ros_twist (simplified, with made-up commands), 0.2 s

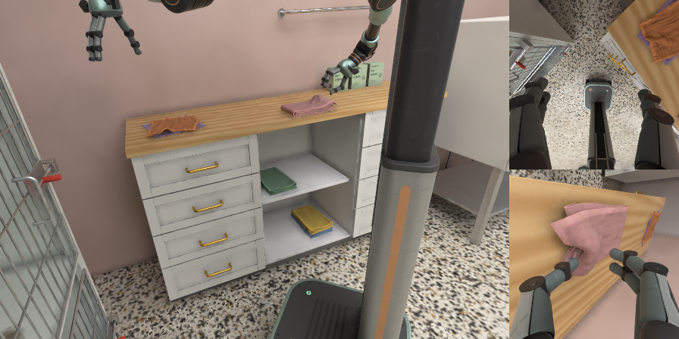R 204 -671 971, 60 40 -69, 45 54 71, 45, tips 0 -31 145, 12 30 147, -12 30 146. L 639 92 1209, 0 0 -100, 0 -100 0, 126, tips 0 75 145, 12 -74 147, -12 -74 147. Camera -54 730 1249, 39 -81 -44, -91 -40 -7

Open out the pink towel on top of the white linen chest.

right_twist: {linear: {x: -0.008, y: -0.005, z: 0.002}, angular: {x: -0.07, y: -0.13, z: -0.09}}
right_gripper: {position: 0.045}
right_thumb: {thumb_x: 0.000, thumb_y: 0.000, thumb_z: 0.000}
right_index: {index_x: 0.000, index_y: 0.000, index_z: 0.000}
right_middle: {middle_x: 0.000, middle_y: 0.000, middle_z: 0.000}
left_twist: {linear: {x: 0.000, y: 0.000, z: 0.000}, angular: {x: 0.00, y: 0.00, z: 0.00}}
left_gripper: {position: 0.126}
left_thumb: {thumb_x: 0.000, thumb_y: 0.000, thumb_z: 0.000}
left_index: {index_x: 0.000, index_y: 0.000, index_z: 0.000}
left_middle: {middle_x: 0.000, middle_y: 0.000, middle_z: 0.000}
